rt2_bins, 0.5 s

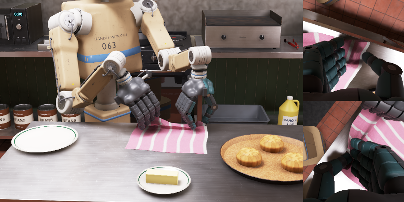R 516 -158 954, 25 39 -88, 96 -18 19, 0, tips 0 -17 180, 43 3 183, 14 3 183, -14 3 183, -43 3 183. L 637 7 940, -1 0 -100, 45 89 -1, 44, tips 0 36 180, 43 -33 183, 14 -33 183, -14 -33 183, -43 -33 183. Camera 1706 -1188 1592, -70 62 -34, 67 75 -1

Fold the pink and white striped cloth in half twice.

0 128 128 128 128 128 128 254 128 128 128 128 128 128 128 128 128 128 128 128 128 128 128 127 140 121 128 128 186 183 128 128 128 128 128 128 128 128 128 128 128 128 128 128 128
